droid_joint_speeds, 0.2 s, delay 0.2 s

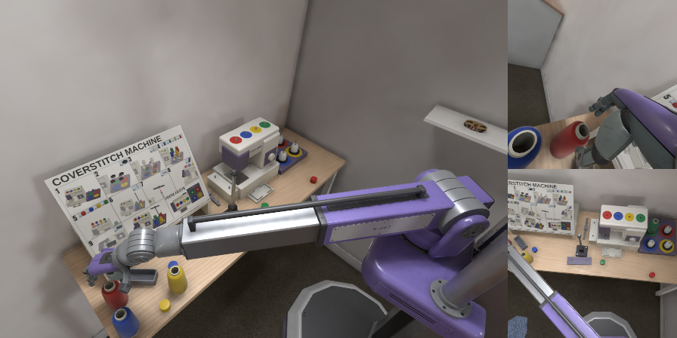R joints -45 83 304 -11 -41 16, 698 639 141, 8 5 -100, 82 56 10, 66, tips 15 7 122, 24 88 123, 6 88 123, -8 32 78, -18 32 71. Torso joints 694. Base. Camera 203 705 921, 41 -63 -66, -79 -61 8

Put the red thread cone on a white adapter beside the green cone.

[0.01, -0.10, 0.013, -0.02, 0.10, 0.02, 0.30, 0.000, 0.000, 0.000, 0.000, 0.000, 0.000, 0.000, 0.000, 0.000, 0.000, 0.000, 0.000, 0.000, 0.000, 0.000, 0.000, 0.000, 0.000, 0.00]
